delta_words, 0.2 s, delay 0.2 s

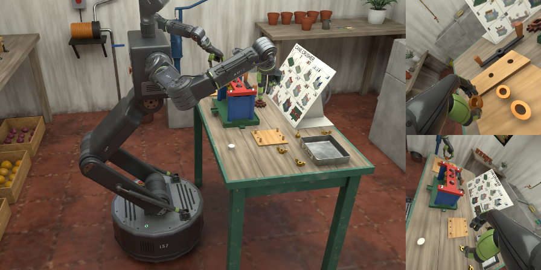R 224 556 1260, -1 100 0, 42 1 91, 44, tips 15 17 124, 24 77 125, 6 76 125, -10 40 66, -21 39 60. L 76 731 2007, -1 100 -1, -99 -1 -16, 28, tips 15 -24 124, 24 -67 125, 6 -68 125, -10 -41 57, -22 -41 52. Base. Camera 1615, 0 50 86, 100 0 0

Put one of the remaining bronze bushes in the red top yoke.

R right 0 open 1t500500500i500500500m500500500r500499500l501500500 L right 2 up 49 near 7 close 15t502480494i498511497m500511496r500498499l500499499
